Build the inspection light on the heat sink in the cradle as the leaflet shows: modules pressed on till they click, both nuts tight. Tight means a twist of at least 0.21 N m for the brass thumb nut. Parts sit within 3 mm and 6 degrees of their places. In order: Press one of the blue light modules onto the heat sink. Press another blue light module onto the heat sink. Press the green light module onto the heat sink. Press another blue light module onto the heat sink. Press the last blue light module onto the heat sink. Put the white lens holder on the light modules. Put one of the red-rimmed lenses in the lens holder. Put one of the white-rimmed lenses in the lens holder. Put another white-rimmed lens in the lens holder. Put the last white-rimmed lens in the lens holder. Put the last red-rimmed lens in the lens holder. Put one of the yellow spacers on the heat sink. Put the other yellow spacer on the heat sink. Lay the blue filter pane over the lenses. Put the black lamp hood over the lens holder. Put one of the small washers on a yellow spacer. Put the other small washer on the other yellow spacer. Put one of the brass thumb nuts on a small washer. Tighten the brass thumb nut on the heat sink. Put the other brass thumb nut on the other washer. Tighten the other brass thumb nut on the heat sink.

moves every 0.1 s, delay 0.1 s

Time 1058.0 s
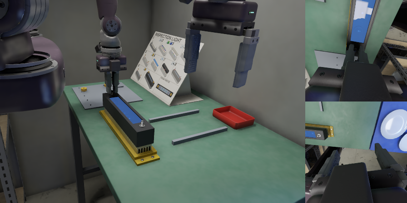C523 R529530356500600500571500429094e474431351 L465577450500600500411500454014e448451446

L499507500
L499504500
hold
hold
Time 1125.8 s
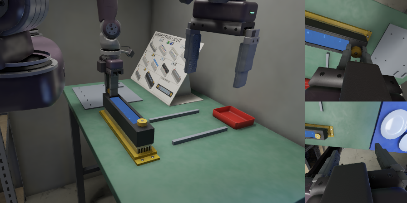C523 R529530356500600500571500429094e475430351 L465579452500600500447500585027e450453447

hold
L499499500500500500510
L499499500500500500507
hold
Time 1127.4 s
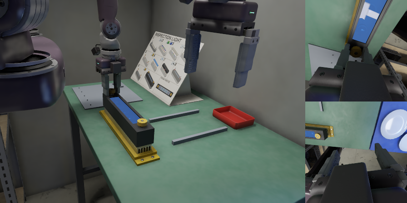C523 R529530356500600500571500429094e474430351 L465579452500600500426500433034e450453448

L499500500500443500500
L499499500500443500500
L499499500500443500500
L499499500500443500500e497500499
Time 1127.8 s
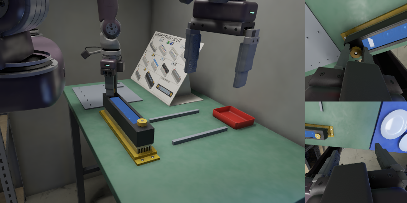C523 R529530356500600500571500429094e474430351 L465579452500600500498500400034e450453448

L498499500500443500500
L498499500500443499500
L499499500500443499500
L500500500500444500500
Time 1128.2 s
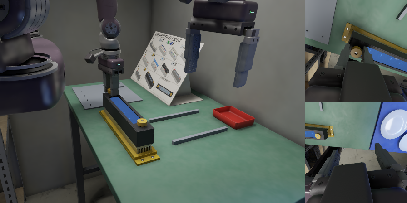C523 R529530356500600500571500429094e474431351 L465579452500600500565500424034e449453447

L500499500500444500500
L499499499500443500500
L498499499500443500500
L498499500500443500500
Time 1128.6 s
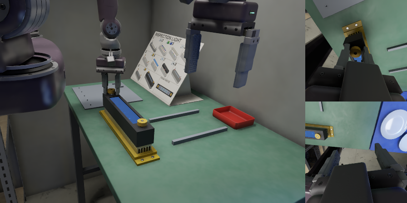C523 R529530356500600500571500429094e474431351 L465579452500600500600500506034e450453448

Re500499500 L499499500500444500500e496501500
L499500500500444500500
L499500500500443499500
L498499500500443500500
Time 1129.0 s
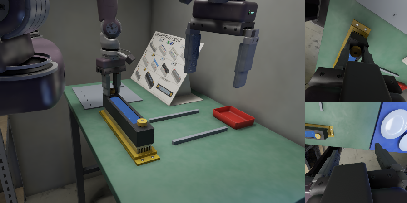C523 R529530356500600500571500429094e474430351 L465579452500600500564500577034e449453447

L499499500500443500500
L500499500500456500500
L499499500501477500500
Re500499500 Le497501499
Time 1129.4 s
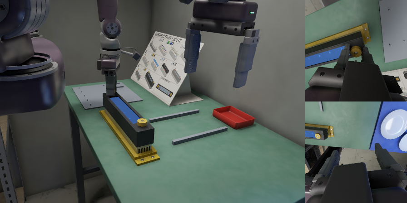C523 R529530356500600500571500429094e474430351 L465579452500600500499500600034e450453448

hold
L499500500500501499466
L499500500
hold
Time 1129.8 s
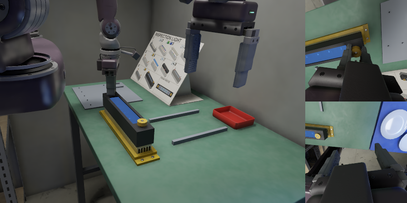C523 R529530356500600500571500429094e474430351 L465579452500600500498500600025e449453447

hold
L499500500500500500500
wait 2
L499500500500523500500
L499500500500546500500
L499500500500556500500
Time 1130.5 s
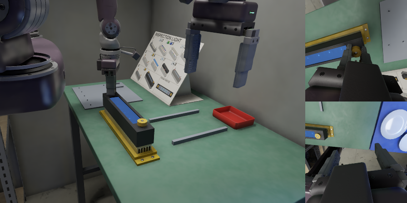C523 R529530356500600500571500429094e474430351 L465579452500600500509500600025e449453447

L499500500500556500500
L499500500500557500500
L499500500500557500500
L499500500500557500500
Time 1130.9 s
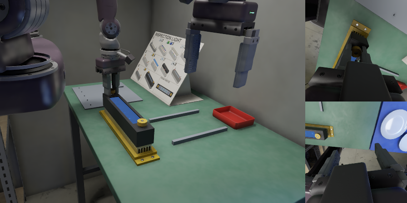C523 R529530356500600500571500429094e474430351 L465579452500600500579500562025e449453447

L499500500500557500500
L499500500500557500500
L499500500500557500500
L499500500500557500500
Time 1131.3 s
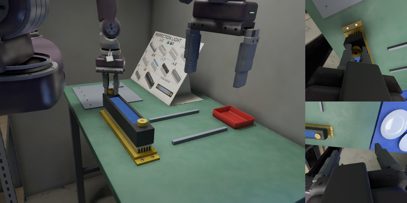C523 R529530356500600500571500429094e474430351 L465579452500600500599500484025e449453447

L499500500500557500500
L499500500500556500500
L499500500500556500500
L499500500500557500500
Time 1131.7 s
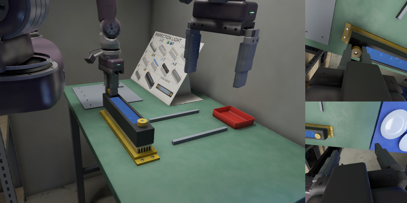C523 R529530356500600500571500429094e474430351 L465579452500600500555500417025e449453447

L499500500500557500500e503500501
L499500500500557500500
L499500500500557500500
L499500500500557500500
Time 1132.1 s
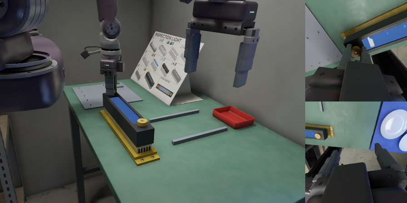C523 R529530356500600500571500429094e475430351 L465579452500600500477500403025e450453448

L499500500500557500500
L499500500500557500500
L499500500500557500500
L499500500500557500500
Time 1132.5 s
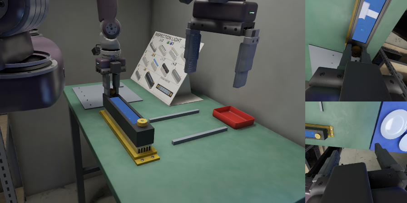C523 R529530356500600500571500429094e475430351 L465579452500600500413500451025e450453448

L499500500500557500500
L499500500500557500500
L499500500500556500500e501500501
L499500500500557500500
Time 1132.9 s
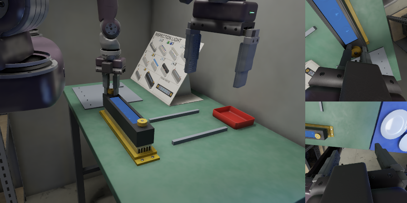C523 R529530356500600500571500429094e475430351 L465579452500600500405500531025e451453448

Re499500500 L499500500500553500500e499501500
L499500500500534500500
L499500500500513500500
hold
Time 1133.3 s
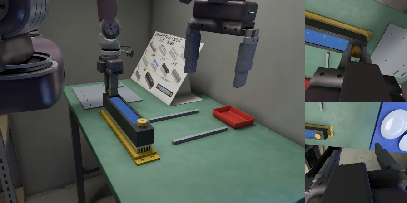C523 R529530356500600500571500429094e474430351 L465579452500600500444500583025e451453448

hold
L499500500500500500510
L499500500500500500508
hold
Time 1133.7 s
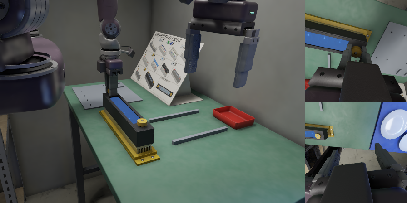C523 R529530356500600500571500429094e475430351 L465579452500600500448500586035e451453448

hold
L499499500500496500500
L499499500500477500500
L499499500500456500500
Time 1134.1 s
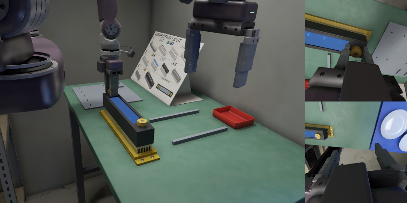C523 R529530356500600500571500429094e474430351 L465579452500600500447500585033e451453448

L499499500500445500500
L499499500500443500500
L499499500500443500500
L499499500500443500500
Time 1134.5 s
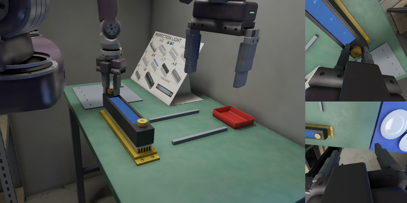C523 R529530356500600500571500429094e474430351 L465579452500600500404500530033e450453448

L499499500500444500500
L498500500500444500500
L498500500500443500500
L499499500500443500500
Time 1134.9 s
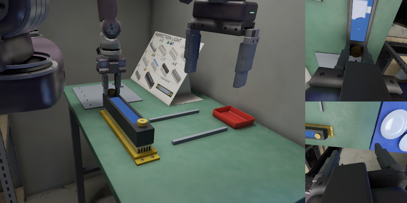C523 R529530356500600500571500429094e474430351 L465579452500600500413500451033e451453448

Re500499500 L499499500500443500500e498500499
L499499500500443500500
L499499500500443500500
L499499500500443500500
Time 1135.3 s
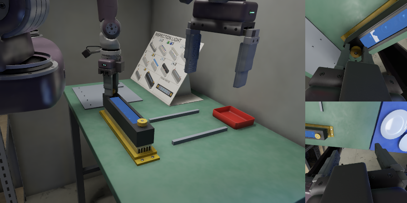C523 R529530356500600500571500429094e474430351 L465579452500600500477500403033e450453448

Re500499500 L499500500500443500500e499501499
L499500500500443500500
L499499500500443500500
L499499500500444500500
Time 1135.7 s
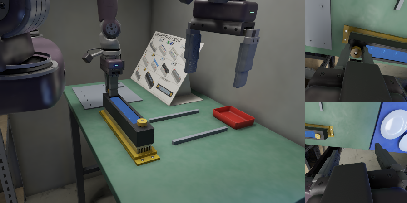C523 R529530356500600500571500429094e475430351 L465579452500600500556500417033e450453448

L499499500500444500500
Re500499500 L499499499500443500500e497501499
L499499500500443500500
L499499500500443500500
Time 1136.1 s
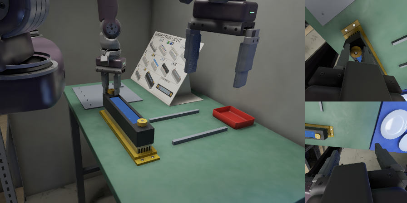C523 R529530356500600500571500429094e475430351 L465579452500600500597500474033e450453448

L499499500500443499500
Re500499500 L499500500501443500500e499500499
L499500500500443500500
L499499500500443500500
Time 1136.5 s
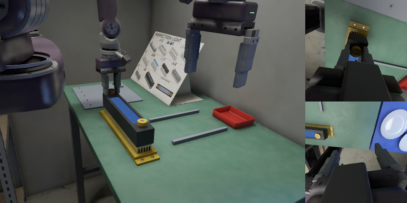C523 R529530356500600500571500429094e475429351 L465579452500600500578500562033e450453448

L499498500500444499500
L499499500500447500500
Re500499500 L499500500500466500500e499501499
L499500500500487500500
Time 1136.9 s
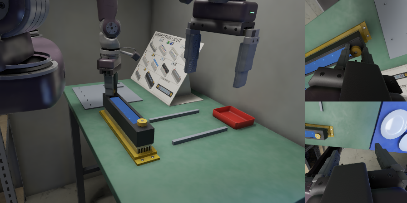C523 R529530356500600500571500429094e475429351 L465579452500600500509500600033e450453448

hold
L499499500500500500467
hold
hold
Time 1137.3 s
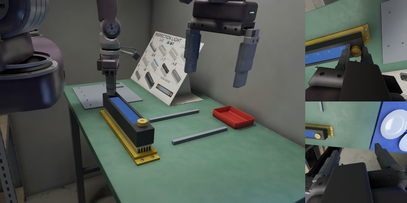C523 R529530356500600500571500429094e475429351 L465579452500600500497500600031e450453448

hold
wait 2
L499499500500523500500
L499499500500546500500
L499499500500556500500
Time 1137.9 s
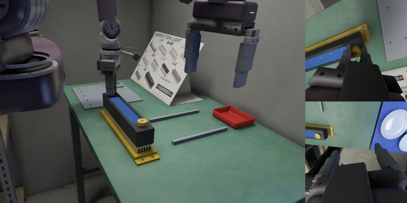C523 R529530356500600500571500429094e475429351 L465579452500600500519500598027e450453448

L499499500500557500500
L499499500500557500500
L499499500500557499500
L499499500500557499500
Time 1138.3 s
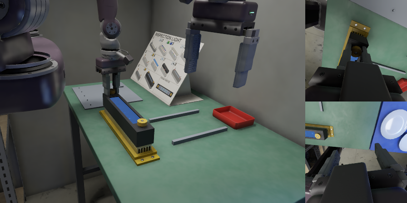C523 R529530356500600500571500429094e475429351 L465579452500600500585500553027e450453447

L499499500500557500500
L499499500500557500500
L499499500500557500500
L499499500500557500500
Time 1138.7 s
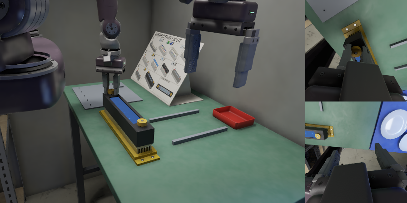C523 R529530356500600500571500429094e475429351 L465579452500600500596500474027e449453447

L499499500500556500500
L499499500500556500500
L499499500500557500500
L499499500500557500500
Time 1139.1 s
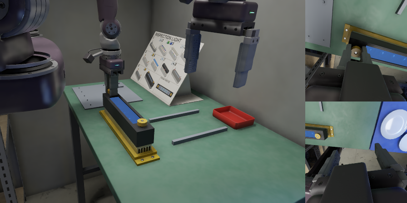C523 R529530356500600500571500429094e475429351 L465579452500600500547500412027e450453447

L499499500500557500500
L499499500500557500500
L499499500500557500500
L499499500500557500500
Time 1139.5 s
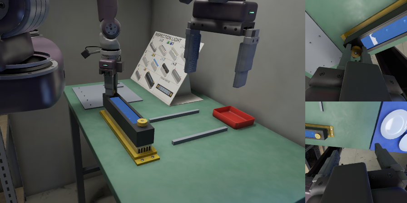C523 R529530356500600500571500429094e475429351 L465579452500600500477500403027e451453448

L499499500500557500500e502500502
L499499500500557500500
L499499500500557500500e499501500
L499499500500557500500
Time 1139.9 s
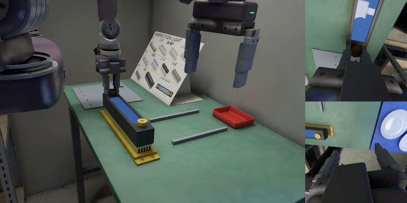C523 R529530356500600500571500429094e475429351 L465579452500600500413500451027e452453448

L499499500500557500500
Re501499500 L499499500500557500500e500500501
L499499500500557500500
L499499500500557500500
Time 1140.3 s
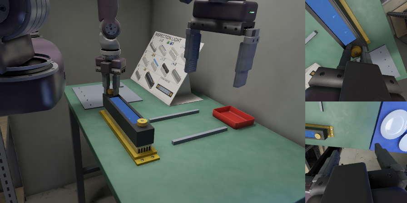C523 R529530356500600500571500429094e474430351 L465579452500600500409500541027e452453448

Re501499500 L499499500500553500500e501500500
L499499500500534500500
L499499500500513500500
hold
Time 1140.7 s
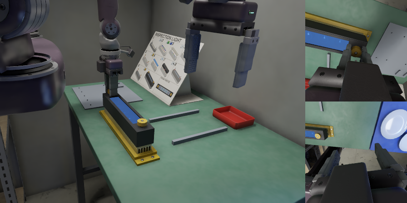C523 R529530356500600500571500429094e475429351 L465579452500600500448500585027e452453448

hold
L499499500500500500510
L499499500500500500507
hold
hold
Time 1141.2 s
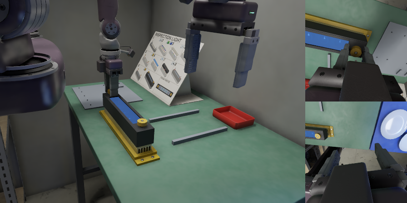C523 R529530356500600500571500429094e475429351 L465579452500600500448500586037e452453448

L499500500500496500500
L499499500500477500500
L499499500500457500500
Re500499500 L499499500500446500500e499500500
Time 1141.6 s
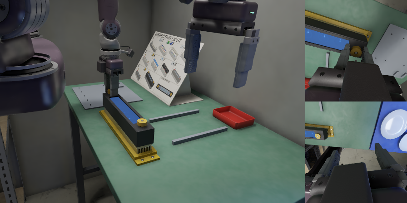C523 R529530356500600500571500429094e475429351 L465579452500600500438500578034e452453448

L499500500500443500500
Re501499500 L499499500500443500500e498501499
L498499500500443500500
L499499500500443500500
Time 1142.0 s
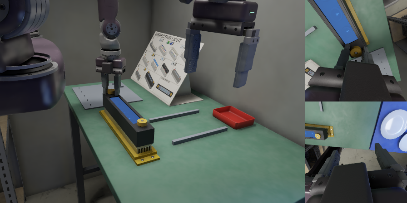C523 R529530356500600500571500429094e475429351 L465579452500600500400500510034e452453448

Re500499500 L499499500500443500500e500500500
L499499500500443500500
L499499500500443500500e500501501
L499500500500443500500
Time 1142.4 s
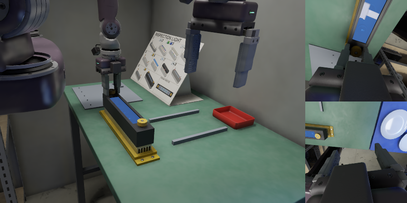C523 R529530356500600500571500429094e475429351 L465579452500600500425500434034e452452448

Re500499500 L499500500500443500500e498501499
L499499500500443500500
L499499500500444500500
L499499500500443500500
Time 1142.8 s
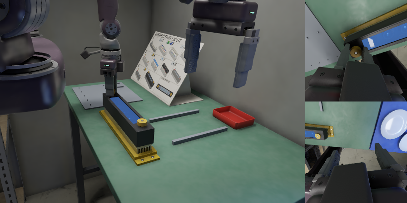C523 R529530356500600500571501429094e475429351 L465579452500600500498500400034e451453448

Re500499500 L499499500500443500500e499500500
L498499500500443500500
L499499500500443500500
L499499500500443500500e500501501
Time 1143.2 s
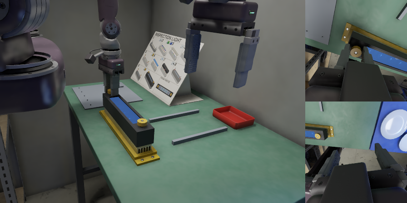C523 R529530356500600500571500429094e475429351 L465579452500600500572500430034e451452448

L499500500500444500500
Re500500500 L499500500500444500500e498501499
L499499500500443499500
L499499500500443499500
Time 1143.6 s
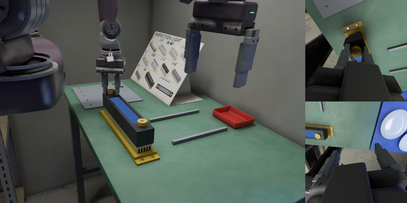C523 R529530356500600500571500429094e475429351 L465579452499600500600501505034e451453448

Re501499500 L498499500500443500500e500500499
L499499500500443500500
L499499500500444500500e499500500
L499500500500443500500
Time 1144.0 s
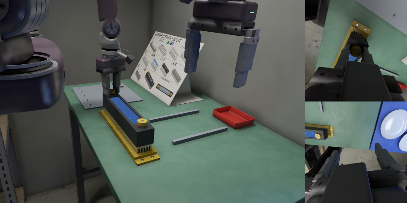C523 R529530356500600500571500429094e476429351 L465579452500600500564500577034e451452448

Re500500500 L500499500500447500500e499501499
L499499500500466500500
hold
hold
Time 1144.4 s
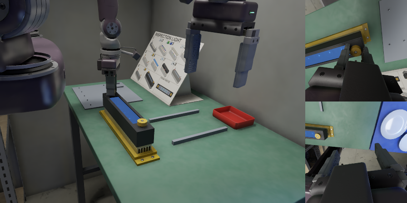C523 R529530356500600500571500429094e475429351 L465579452500600500500500600034e451453448

L499500500500500500467
hold
hold
hold
